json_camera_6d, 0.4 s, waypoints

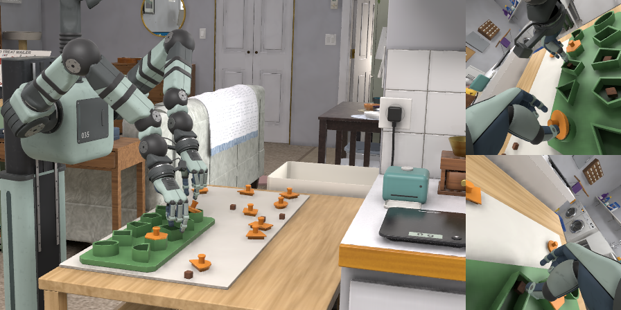R -136 171 1701, -2 98 19, 57 17 -81, 24, tips 13 14 105, 12 65 105, 5 36 62, -8 33 55. L -112 104 1884, -7 99 15, -58 -17 80, 17, tips 13 -18 105, 13 -60 105, 5 -36 62, -9 -34 56. Base. Camera 1305, 2 -98 -18
{"right": {"position": [-0.136, 0.171, 1.701], "rotation": [0.823, -0.089, 0.561, 0.568, 0.171, -0.805], "gripper": 0.024, "thumb": [0.013, 0.014, 0.105], "index": [0.012, 0.065, 0.105], "middle": [0.005, 0.036, 0.062], "ring": [-0.008, 0.033, 0.055]}, "left": {"position": [-0.112, 0.104, 1.884], "rotation": [-0.814, 0.032, -0.581, -0.577, -0.166, 0.800], "gripper": 0.017, "thumb": [0.013, -0.018, 0.105], "index": [0.013, -0.060, 0.105], "middle": [0.005, -0.036, 0.062], "ring": [-0.009, -0.034, 0.056]}, "base": [0.000, 0.000, 0.000]}

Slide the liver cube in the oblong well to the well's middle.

{"right": {"position": [-0.133, 0.171, 1.697], "rotation": [0.822, -0.083, 0.564, 0.568, 0.196, -0.800], "gripper": 0.047, "thumb": [0.013, -0.001, 0.105], "index": [0.012, 0.081, 0.105], "middle": [0.006, 0.037, 0.062], "ring": [-0.008, 0.033, 0.055]}, "left": {"position": [-0.102, 0.106, 1.890], "rotation": [-0.779, -0.180, -0.601, -0.571, -0.192, 0.798], "gripper": 0.017, "thumb": [0.012, -0.018, 0.105], "index": [0.012, -0.060, 0.105], "middle": [0.005, -0.036, 0.062], "ring": [-0.009, -0.034, 0.056]}, "base": [0.000, 0.000, 0.000]}
